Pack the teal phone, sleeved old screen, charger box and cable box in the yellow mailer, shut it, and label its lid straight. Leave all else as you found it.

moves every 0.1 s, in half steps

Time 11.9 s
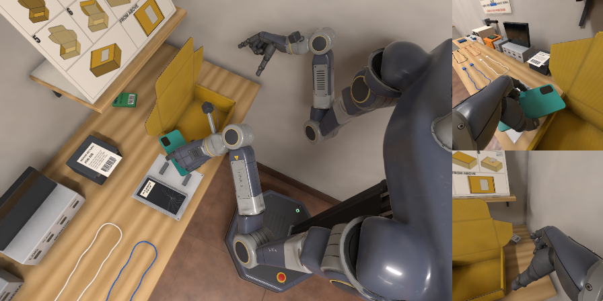C564 R541667413443580480449484584072t515488623i515606624m506544575r490540567l479539560e608694364 L487695339475588541585500552044t515491624i515409626m506455563r490458556l478458550e541688265

L522480543500538500500
L522480543500538500500
L522480545502538500500e484490500
L522484545502538500500
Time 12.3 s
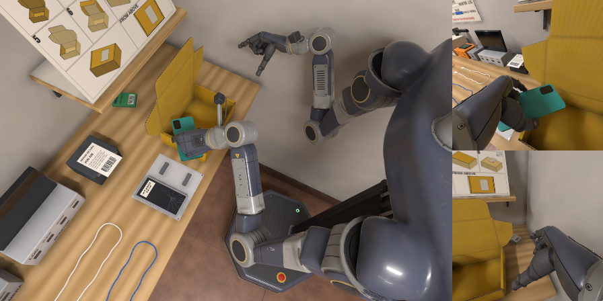C564 R541667413443580480449484584072t515488623i515606624m506544575r490540567l479539560e608694364 L492691350488588546597500525044t515491624i515409626m506455563r490458556l478458550e538686266

L520492545500538500500
L518498547500538500500
L515502549502538500500
L515510549502538500500
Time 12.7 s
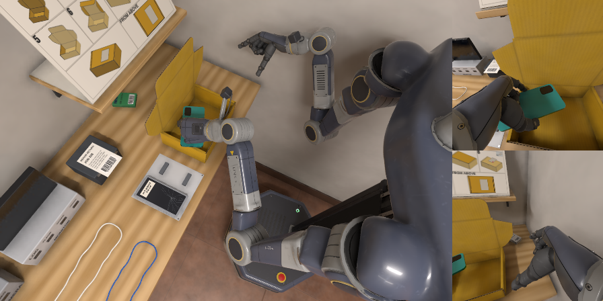C564 R541667413443580480449484584072t515488623i515606624m506544575r490540567l479539560e608694364 L496691361502588548600500496044t515491624i515409626m506455563r490458556l478458550e536684267

L515514549500538500500
L515516549500536500500
L513518550502536500500
L512516548502536500500
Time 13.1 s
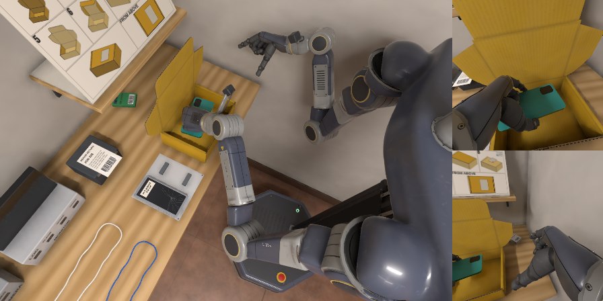C564 R541667413443580480449484584072t515488623i515606624m506544575r490540567l479539560e608694364 L500696372515588545595500468044t515491624i515409626m506455563r490458556l478458550e533682269

L509512536500528500500
L507506523502518500500e483488506
L505502511502508500500
hold
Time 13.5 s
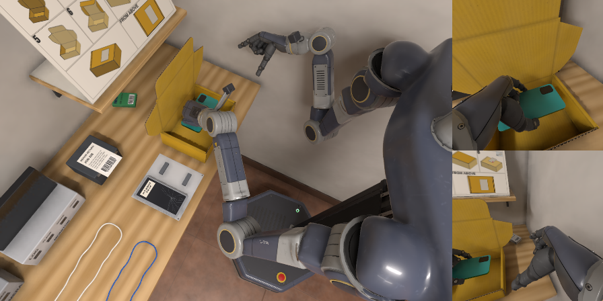C564 R541667414443580480449484584072t515488623i515606624m506544575r490540567l479539560e608694364 L501697377520588543590500457044t515491624i515409626m506455563r490458556l478458550e530680271

hold
hold
hold
hold
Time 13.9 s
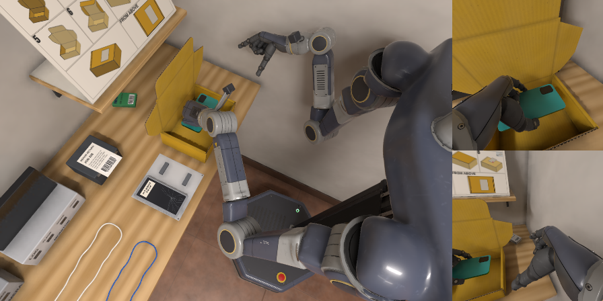C564 R541667413443580480449484584072t515488623i515606624m506544575r490540567l479539560e608694364 L501697377520588543590500457044t515491624i515409626m506455563r490458556l478458550e530680270

L501498496
hold
hold
hold
L500508498
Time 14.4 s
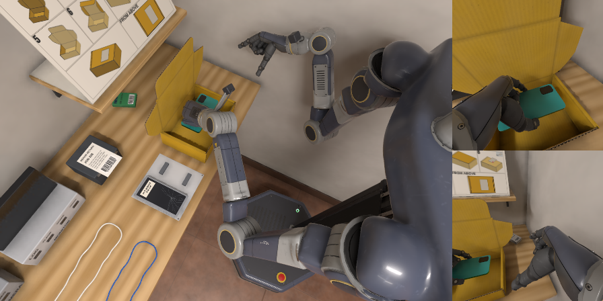C564 R541667413443580480449484584072t515488623i515606624m506544575r490540567l479539560e608694364 L501697377520588543590500457044t515491624i515409626m506455563r490458556l478458550e530680270

L500522498
L500544498
L498560500
L496566499
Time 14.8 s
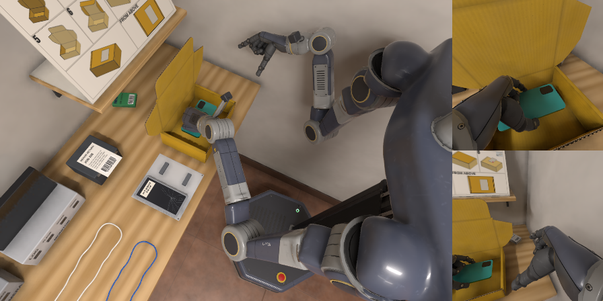C564 R541667413443580480449484584072t515488623i515606624m506544575r490540567l479539560e608694364 L501709377520588543590500457044t515491624i515409626m506455563r490458556l478458550e533682269

L496564499
L498552498
L500536498
L502520498
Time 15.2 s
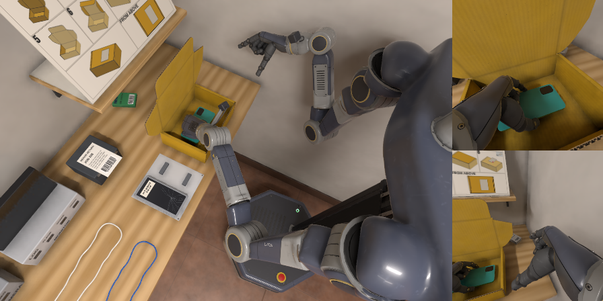C564 R541667413443580480449484584072t515488623i515606624m506544575r490540567l479539560e608694364 L500720378520588543590500457044t515491624i515409626m506455563r490458556l478458550e535684268

L502512498t502485499i501514500
Lt500495500i500505500
Lt500501500i500499500
Lt499502500i500498500
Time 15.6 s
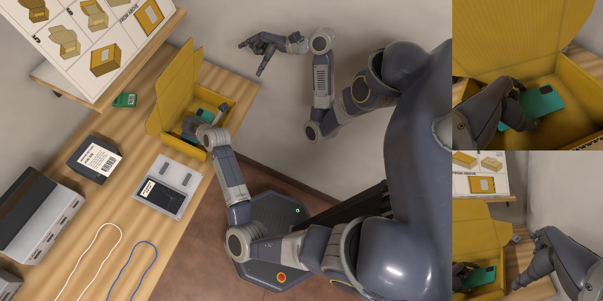C564 R541667413443580480449484584072t515488623i515606624m506544575r490540567l479539560e608694364 L500720378520588543590500457046t515492624i515407626m506455563r490458556l478458550e536684268

Lt499504500i500498501
L503502496t499505500i500497501
Lt499513500i500495500m500501505r500500503l501502504
Lt499514499i500498499m500501506r500501504l500501503
